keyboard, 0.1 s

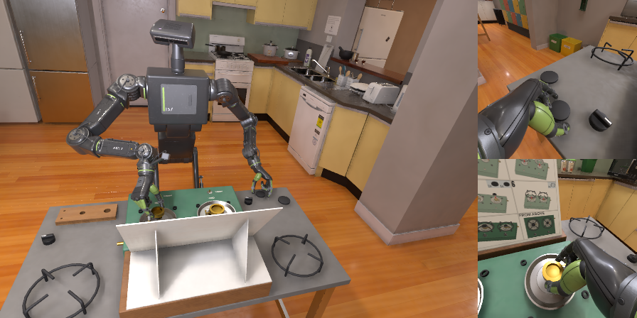R -233 683 748, 46 87 -19, -38 0 -92, 30, tips 17 11 124, 15 67 126, 7 45 63, -10 43 56, -22 42 51. L 196 785 1051, -16 76 -63, -97 0 24, 40, tips 16 -9 124, 15 -85 126, 6 -44 75, -10 -40 67, -21 -39 60. Camera 799, 5 50 87, 99 -11 0

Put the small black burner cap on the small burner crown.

R> x15 L> x2 thumb 0 -2 0 index 0 2 0
